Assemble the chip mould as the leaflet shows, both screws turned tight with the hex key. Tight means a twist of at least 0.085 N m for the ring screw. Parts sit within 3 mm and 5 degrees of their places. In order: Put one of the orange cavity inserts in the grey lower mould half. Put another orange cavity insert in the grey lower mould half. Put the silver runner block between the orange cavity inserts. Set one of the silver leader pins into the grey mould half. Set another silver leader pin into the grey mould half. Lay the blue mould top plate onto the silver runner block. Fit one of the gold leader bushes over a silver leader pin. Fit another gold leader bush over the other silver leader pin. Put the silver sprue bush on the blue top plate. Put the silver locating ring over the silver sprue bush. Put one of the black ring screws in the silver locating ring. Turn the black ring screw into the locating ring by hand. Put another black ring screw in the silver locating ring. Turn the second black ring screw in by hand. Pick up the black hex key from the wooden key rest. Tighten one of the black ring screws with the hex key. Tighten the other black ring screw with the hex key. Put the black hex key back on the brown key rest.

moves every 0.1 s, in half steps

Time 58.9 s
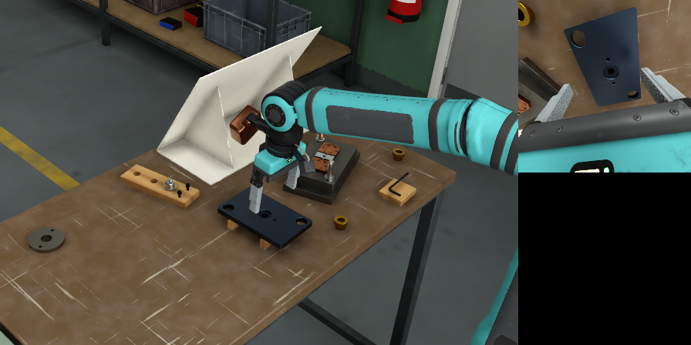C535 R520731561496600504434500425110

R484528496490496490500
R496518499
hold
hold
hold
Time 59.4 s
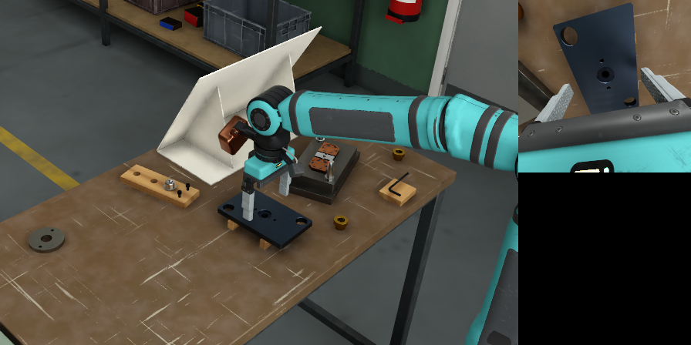C535 R518735560500600500435500424110

R501500499504500504500
R500504497512500508500
R500506497516500512500
R498506496519500515500
R500506497519500515500
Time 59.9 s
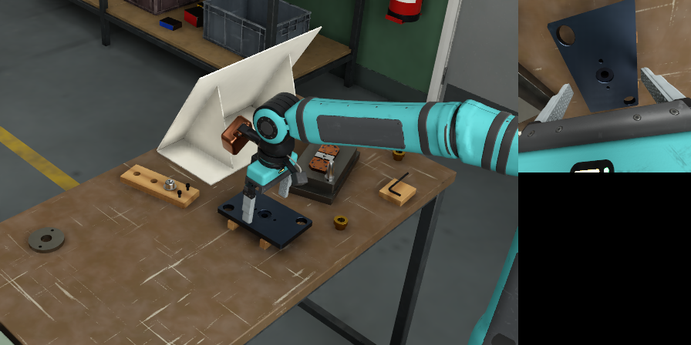C535 R517736560493599508435502424110

R498506496519500515500
R498506496519500515500
R500506497519498515500
R500504497514498514500
R503504497512498511500
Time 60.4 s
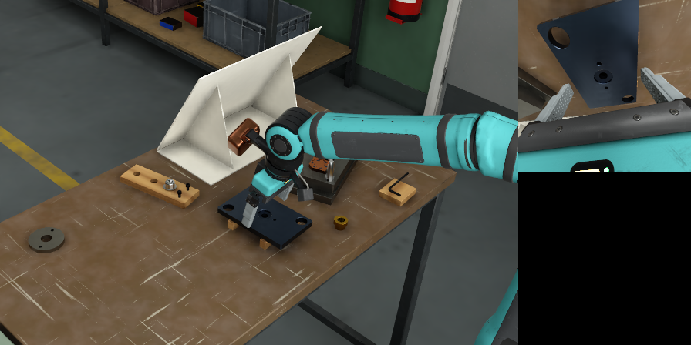C535 R517738560483596521435505424110

R500506497
R501508499
R501510499
R500510500
R503504500
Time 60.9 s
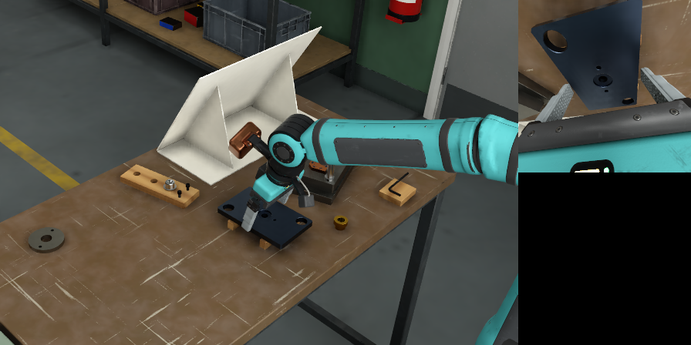C535 R517740560481596522435505424110

R506500503
R507498504
R506498506
R503498503499500501500
R503498503497500503500
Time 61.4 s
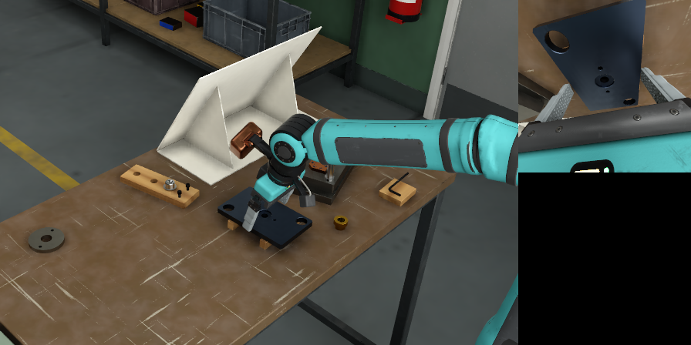C535 R517740560480596522436504424110

R503500503496502504500
R503502503493502504500
R503504503492502500500
R503506503488500492500
R503508503484500482500
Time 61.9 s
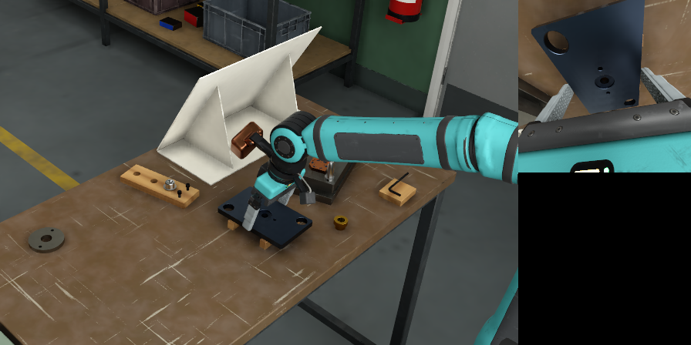C535 R518741560481597516435500424110

R504510501480500475500
R503510500475500471500
R501510501475500471500
R500508500483500478500
hold
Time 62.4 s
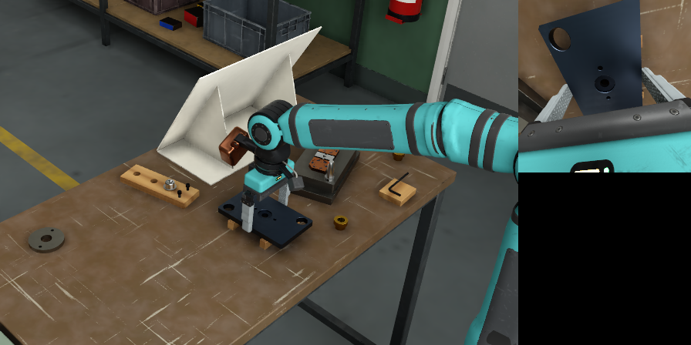C535 R518742560500600501435500424110

hold
R501502499
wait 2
R503506500
R503510500
R503510500
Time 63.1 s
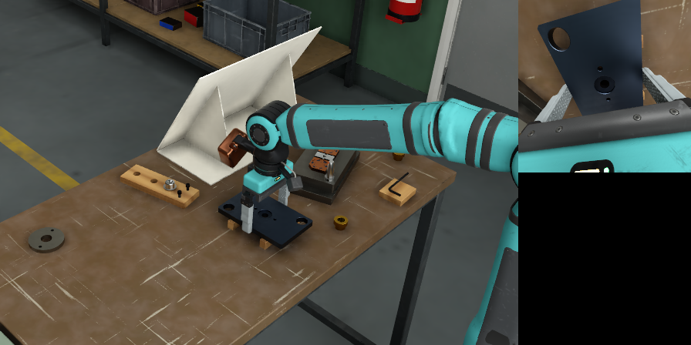C535 R518743560500600500435500424110

R501508499
hold
hold
R501502499500500500460
R501500499500500500490
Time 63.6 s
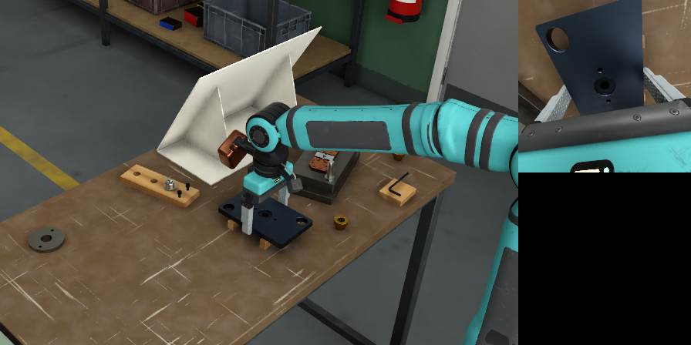C535 R518744560500600500435500424110

R501500499500500500490
R501500499500500500490
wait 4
R501488499
R503474500
R503450500500512500500
R504422504500524500500
R509402511501536501500
R515386519501540501500
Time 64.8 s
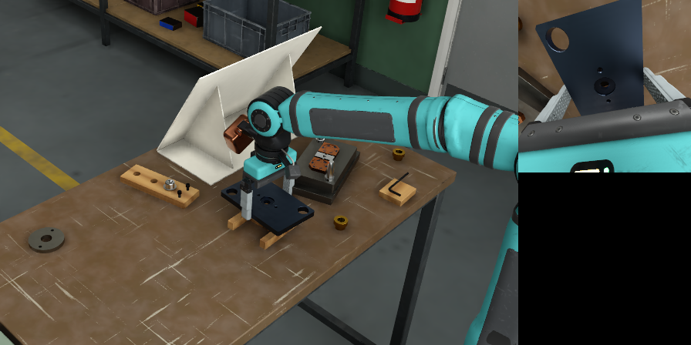C535 R519734561500600500425500434110

R526390533501544501500
R534400546500544500500
R542422560500544500500
R550442570500544500500
R556460578501544501500
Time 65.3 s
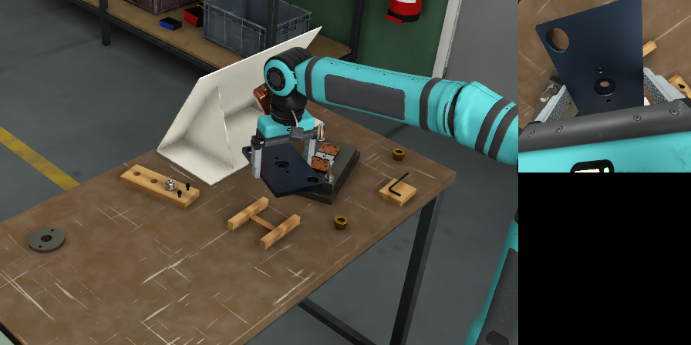C535 R526718573500600499407500463110

R560472579503546500500
R560482582501546499500
R560484582501546499500
R560486582500544500500
R560488582501544501500
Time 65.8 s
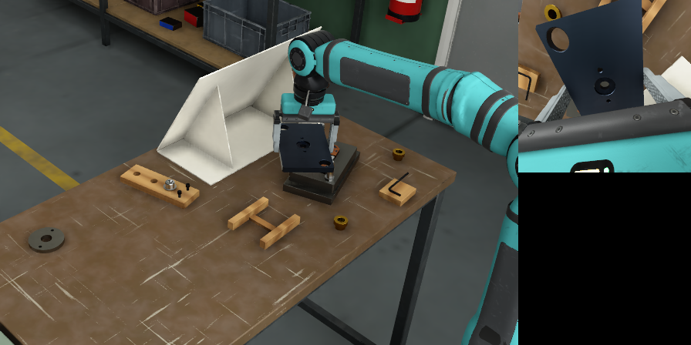C535 R539717591500600499400500496110

R560492582500544500500
R560494582501544499500
R560502579501544499500
R555514575501544499500
R544528558501540499500
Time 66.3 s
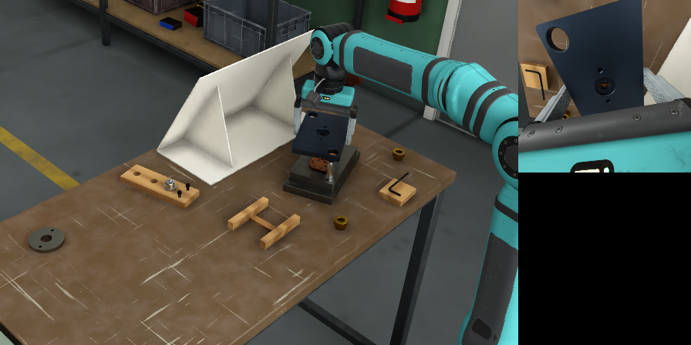C535 R551720608500600499404500530110

R531536540501532499500
R516536518501520499500
R507528504
R501516499501502501500
R501506499
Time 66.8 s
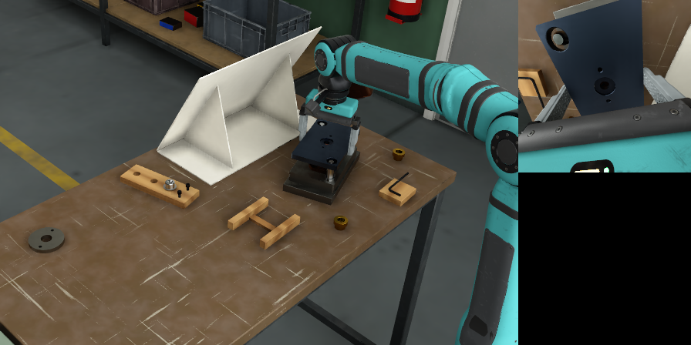C535 R553729612500600500409500540110

hold
hold
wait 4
R498486496
hold
hold
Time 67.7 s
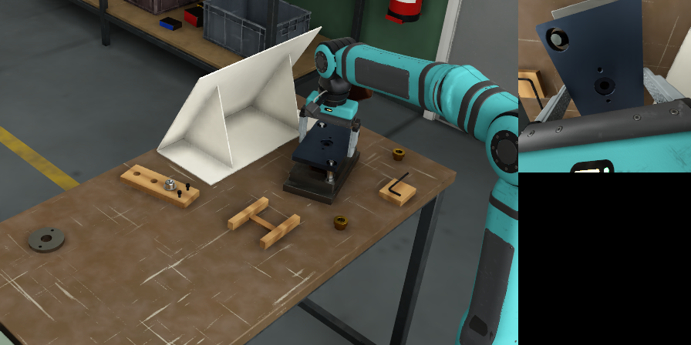C535 R553730612500600500409500540110

hold
hold
R500496497
R500502497
R500508497
R501506499
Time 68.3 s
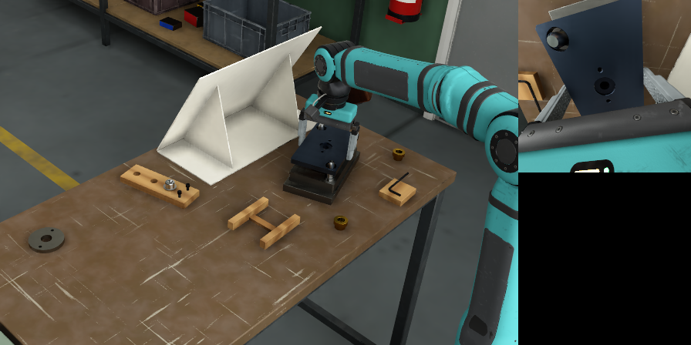C535 R553732612500600500409500540110

R503506497
R501504499
R500502497
R500500497
R500498497
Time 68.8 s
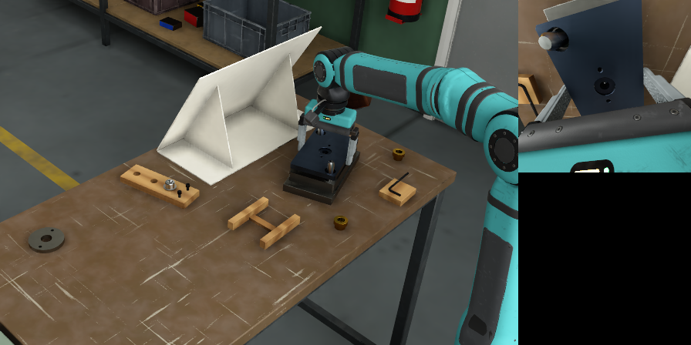C535 R553736612500600500409500540110

R501496496
hold
hold
R500502497500500500510
hold
hold
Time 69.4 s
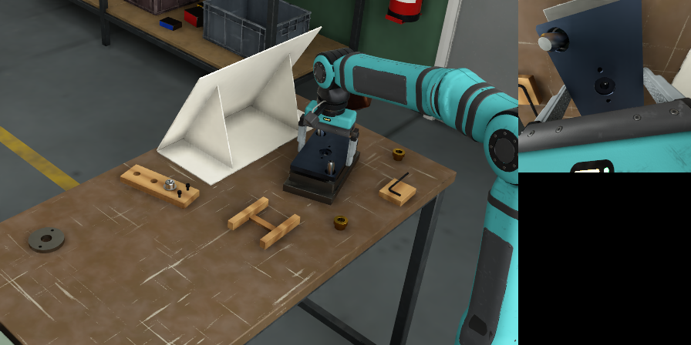C535 R553736612500600500409500540110

hold
R501500499
R501488499
R501476499
R500456497
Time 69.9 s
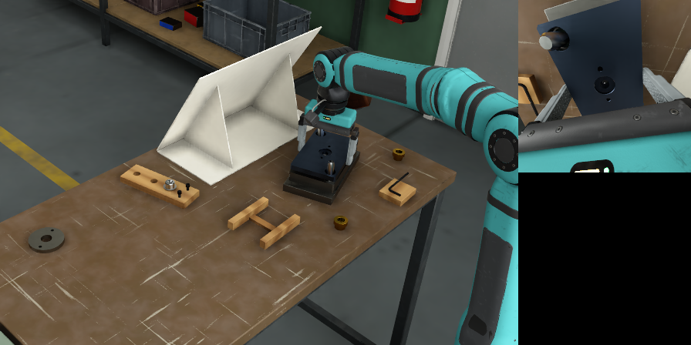C535 R553735612500600500409500540110

R506440497503500500500
R530430492513496495500
R559430487525492491460
R587454481536486485460
R606476479541484484460
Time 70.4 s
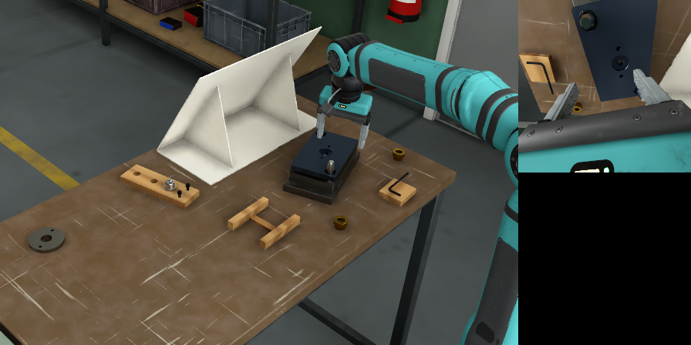C535 R563723610505599514407499536078

R617496487542484482460
R620508499542486485478
R617518523544484486500
R609524546545484488500
R596530567545484488500
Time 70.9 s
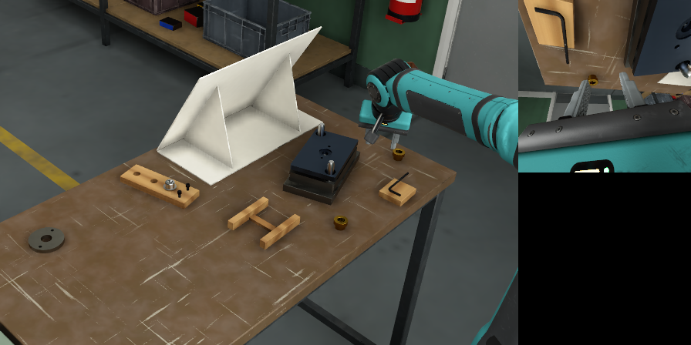C535 R588726614511589545403499524048

R584534580545484488500
R574540587545486491500
R564542586544486492500
R548544568537488494500
R532542545528490494500
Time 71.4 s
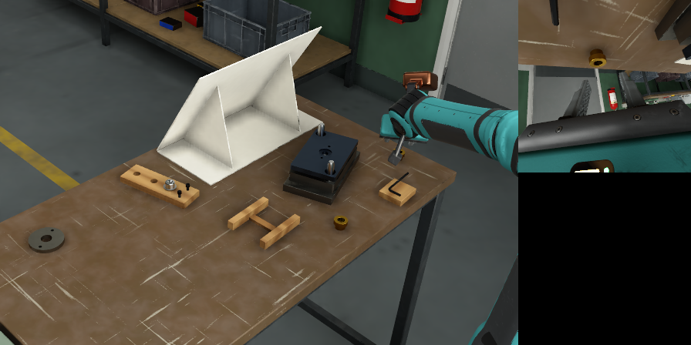C535 R601734631510571570401500514048

R517534522517494497500
R507522507
hold
hold
hold
hold
